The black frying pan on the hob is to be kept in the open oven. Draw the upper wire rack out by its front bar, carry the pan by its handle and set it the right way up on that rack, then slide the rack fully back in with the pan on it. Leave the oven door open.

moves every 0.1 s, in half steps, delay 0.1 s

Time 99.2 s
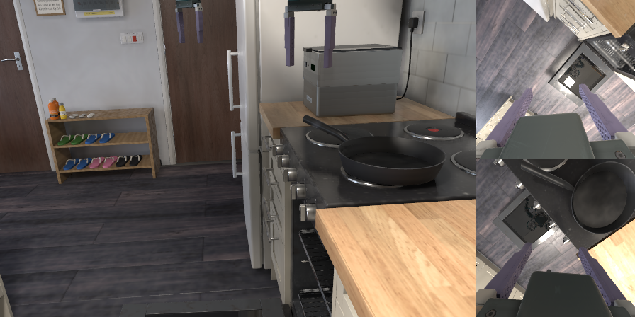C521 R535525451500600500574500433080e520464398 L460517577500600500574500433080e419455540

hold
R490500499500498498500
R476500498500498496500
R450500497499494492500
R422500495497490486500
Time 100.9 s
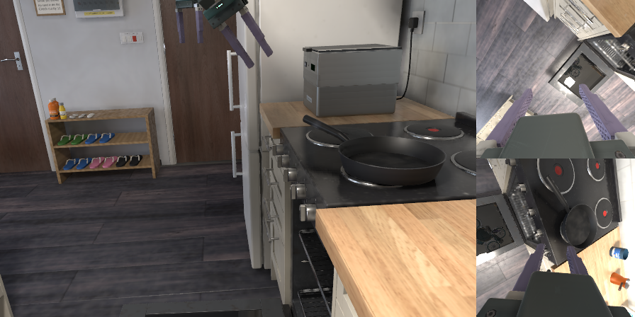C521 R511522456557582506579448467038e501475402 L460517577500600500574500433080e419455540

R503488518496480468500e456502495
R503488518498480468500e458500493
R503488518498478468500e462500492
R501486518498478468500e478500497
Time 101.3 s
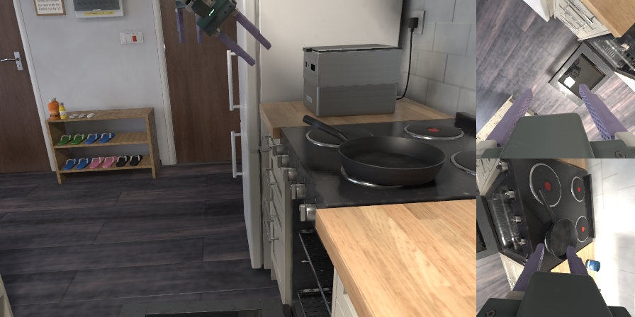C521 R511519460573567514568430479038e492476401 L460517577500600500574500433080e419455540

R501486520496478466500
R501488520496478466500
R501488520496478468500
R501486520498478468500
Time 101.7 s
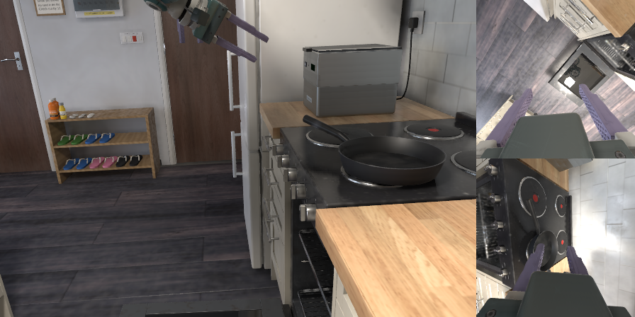C521 R511517464584548525551415492038e489476402 L460517577500600500574500433080e419455540

R499486520498478470500
R499488518498480470500
R499490516498484476500
R499494510497488484500
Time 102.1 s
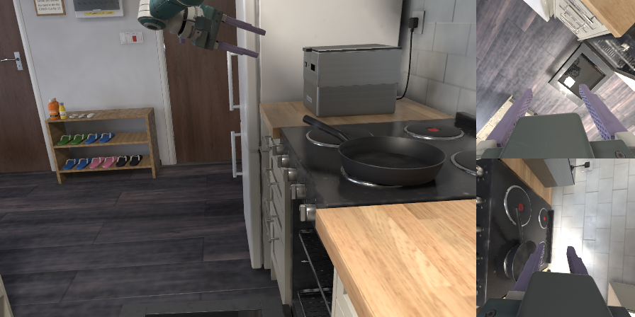C521 R511514468588529538532405499038e490477404 L460517577500600500574500433080e419455540

R500496506499494490500
hold
hold
hold
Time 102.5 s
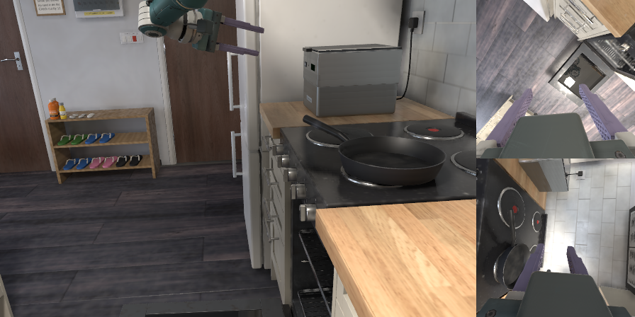C521 R511513469588524541526403501038e490477405 L460517577500600500574500433080e419455540

R500504500 L500502500
R500512500e502510500 L500510500e500512500
R500522500e502524498 L500522500e500524500
R500532500e502536498 L500534500e500536500
R500542500e502540498 L500542500e500540500
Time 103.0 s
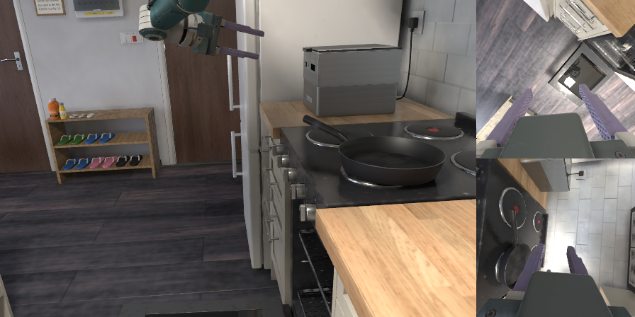C521 R511516469588524541526403501038e490481405 L460520577500600500574500433080e419459540

R500550500e500542502 L500550500e502544498
R500552500e498542502 L500554500e502544498
R500548500e500542500 L500548500e500542500
R500544500e500542498 L500542500e500542500
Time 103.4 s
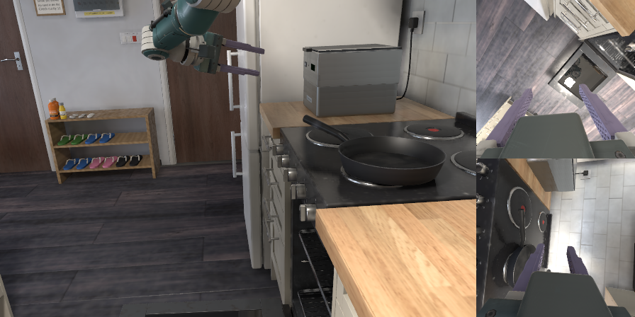C521 R511527469588524541526403501038e490490405 L460531577500600500574500433080e419468540

R500542500e500542498 L500540500e500544500
R500544500e500544498 L500544500e500544500
R500544500e502544500 L500546500e500544500
R500542500e502542498 L500542500e500542500
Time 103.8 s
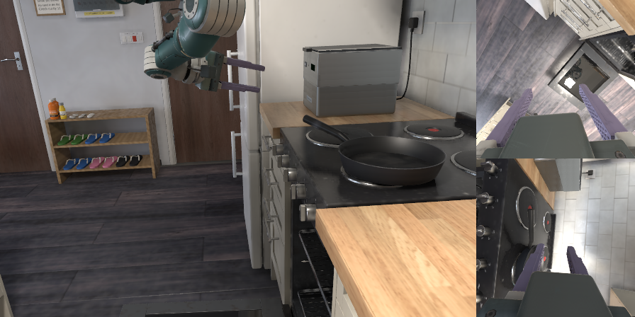C521 R511536469588524541526403501038e490500405 L460540577500600500574500433080e419478540

R500540500e500540498 L500540500e500542500
R498540500e500542498 L500540500e500542500
R498542500e502542500 L500542500e500542500
R500542500e502542500 L500542500e500542500
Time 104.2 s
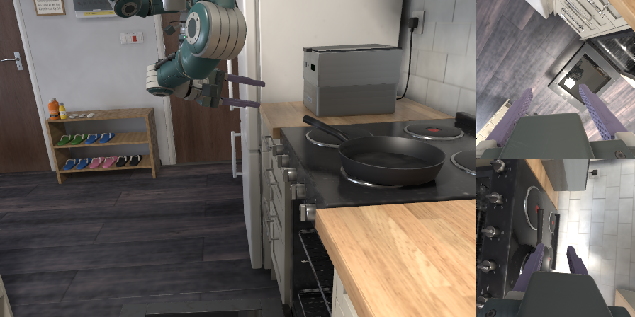C521 R511544469588524541526403501038e490506405 L460548577500600500574500433080e419484540

R500542500e502542498 L500542500e500542500
R500542500e500542498 L500542500e500542500
R500544500e500542498 L500542500e500542500
R500542500e500542498 L500542500e500542500
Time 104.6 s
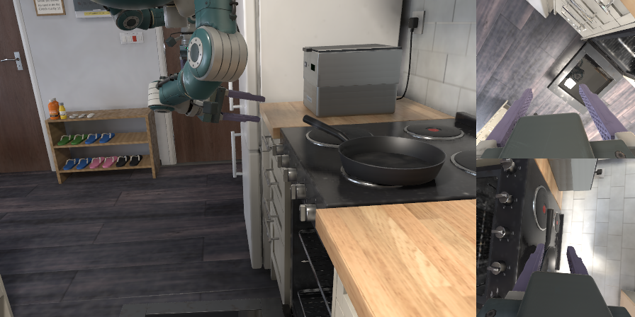C521 R511552469588524541526403501038e490515405 L460557577500600500574500433080e419493540

R500540500e502542498 L500542500e500542500
R500540500e502542498 L500540500e500542500
R500536500e502542496 L500534500e498542502
R500524500e502534494 L500524500e498534502
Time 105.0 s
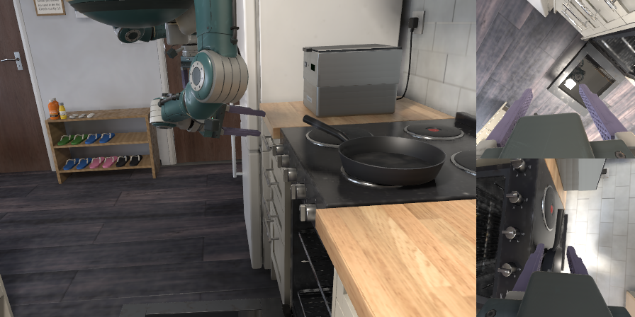C521 R511561469588524541526403501038e490524405 L460565577500600500574500433080e419502540

R500512500e502518496 L500512500e498518502
hold
hold
hold
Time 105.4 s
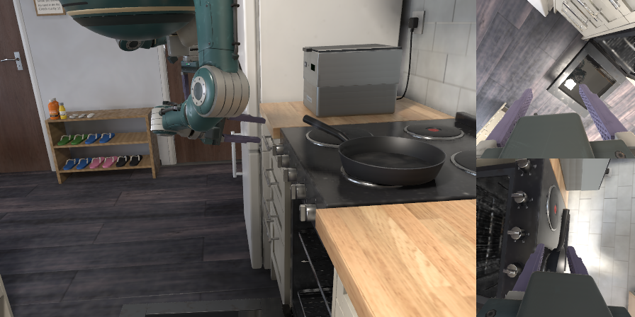C521 R511564469588524541526403501038e490529404 L460568577500600500574500433080e419507540

R500502500 L500504500
R500508500e502506500 L500508500e500506500
R500514500e502514500 L500514500e500514500
R500522500e500522498 L500520500e500522500
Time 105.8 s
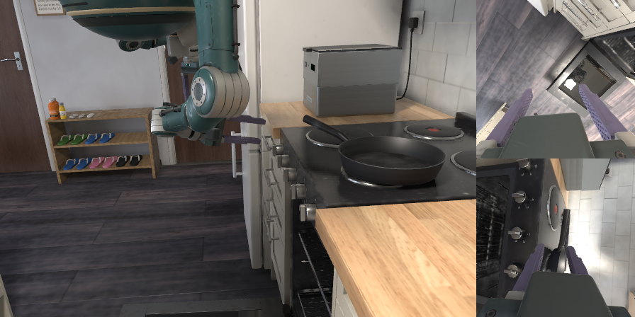C521 R511566469588524541526403501038e490529405 L460570577500600500574500433080e419507540

R500526500e500528498 L500526500e500528500
R500534500e500534498 L500534500e500534500
R500540500e502540500 L500540500e500540500
R500546500e500544500 L500546500e500544500
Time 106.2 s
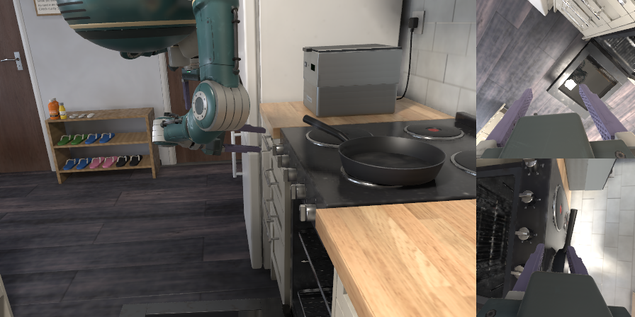C521 R511572469588524541526403501038e490535405 L460576577500600500574500433080e419513540

R500550500e500544502 L500550500e502546498
R500554500e498544502 L500554500e502546498
R500550500e498544502 L500550500e502544498
R500544500e500542500 L500544500e500542500
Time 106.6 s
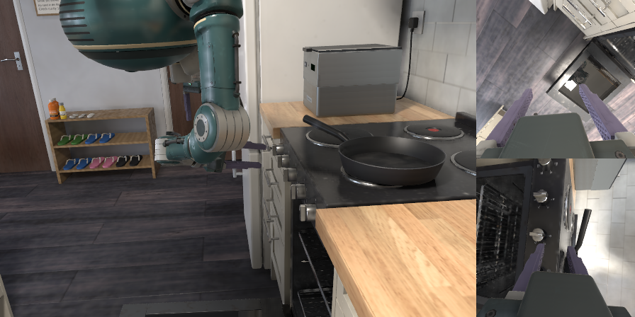C521 R511584469588524541526403501038e490546405 L460588577500600500574500433080e419524540

R500542500e500542498 L500540500e500542500
R500542500e500542498 L500542500e500544500
R500544500e500542498 L500544500e500544500
R500544500e502542500 L500544500e500542500
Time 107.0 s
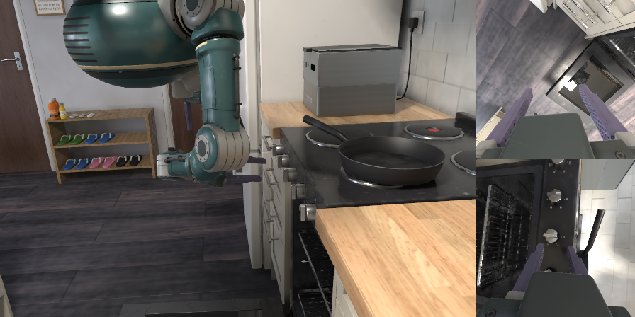C521 R511593469588524541526403501038e490555405 L460597577500600500574500433080e419533540

R500542500e502542500 L500542500e500542500
R500542500e500542500 L500542500e500542500
R500542500e500542498 L500542500e500542500
R498542500e500542498 L500542500e500542500
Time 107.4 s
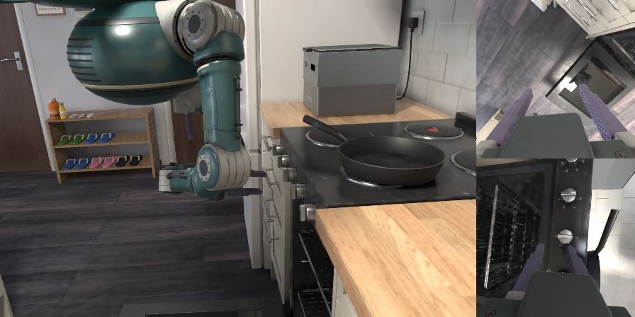C521 R511602469588524541526403501038e490564405 L460606577500600500574500433080e419542540

R500542500e500542500 L500542500e500542500
R500542500e502542500 L500542500e500542500
R500542500e502542500 L500542500e500542500
R500540500e500542498 L500540500e500542500
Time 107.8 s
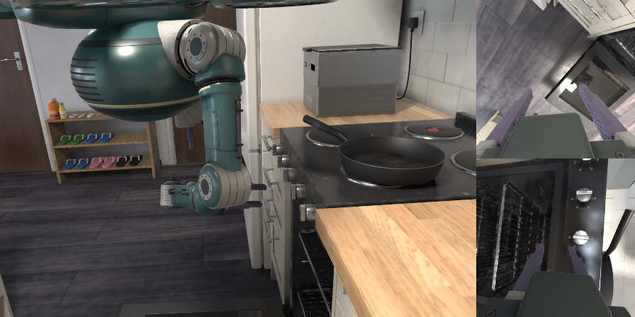C521 R511611469588524541526403501038e490573405 L460615577500600500574500433080e419551540

R500542500e500542498 L500540500e500542500
R500544500e500542500 L500544500e500542500
R500544500e500542500 L500546500e500542500
R500542500e500542500 L500542500e500542500
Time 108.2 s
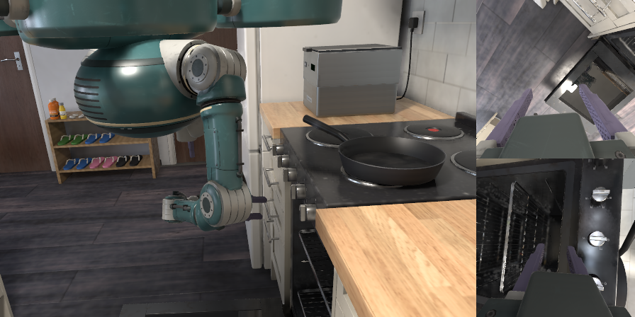C521 R511620469588524541526403501038e490582405 L460624577500600500574500433080e419560540

R500542500e500542498 L500540500e500542500
R500540500e502542498 L500540500e500542500
R500542500e502542500 L500542500e500542500
R500542500e500542500 L500542500e500542500
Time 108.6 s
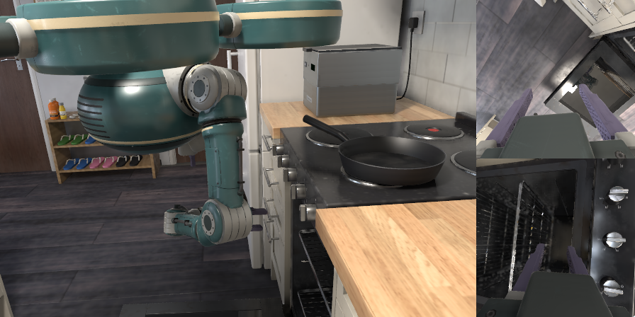C521 R511628469588524541526403501038e490591405 L460632577500600500574500433080e419569540

R500544500e500542500 L500544500e500542500
R498540500e500542498 L500542500e500542500
R500540500e500542498 L500540500e500542500
R500542500e500542498 L500542500e500542500
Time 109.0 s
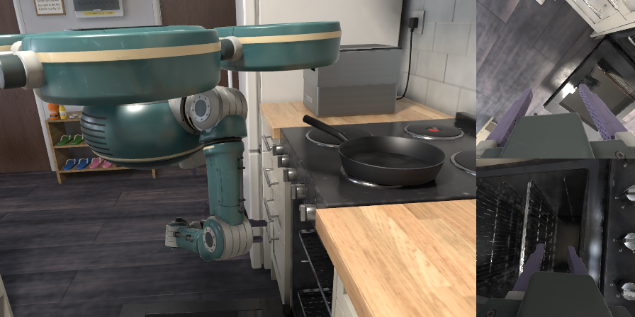C521 R511637469588524541526403501038e490600405 L460641577500600500574500433080e419578540

R500544500e500542500 L500542500e500542500
R500544500e500542500 L500544500e500542500
R500542500e502542500 L500542500e500542500
R500542500e502542500 L500542500e500542500
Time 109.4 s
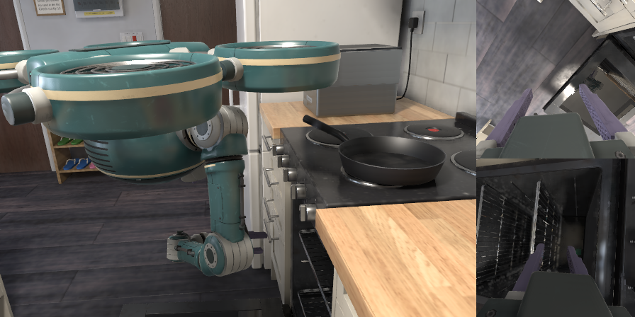C521 R511645469588524541526403501038e490606405 L460649577500600500574500433080e419584540

R500540500e500542498 L500540500e500542500
R500544500e500542498 L500544500e500544500
R500544500e500544500 L500544500e500544500
R500544500e500544500 L500544500e500544500
